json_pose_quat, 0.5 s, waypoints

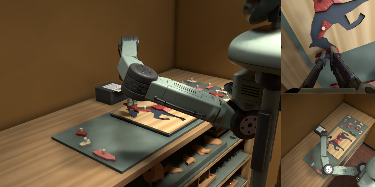R 726 -15 96, -2 0 -100, -93 37 2, 9. Base. Camera -169 979 617, 61 -72 -34, -76 -65 0
{"arm": {"position": [0.726, -0.015, 0.096], "rotation": [0.007, 0.561, -0.828, -0.006], "gripper": 0.009}, "base": [0.000, 0.000, 0.000]}

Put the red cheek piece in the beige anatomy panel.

{"arm": {"position": [0.748, -0.048, 0.090], "rotation": [0.005, 0.572, -0.820, -0.002], "gripper": 0.000}}
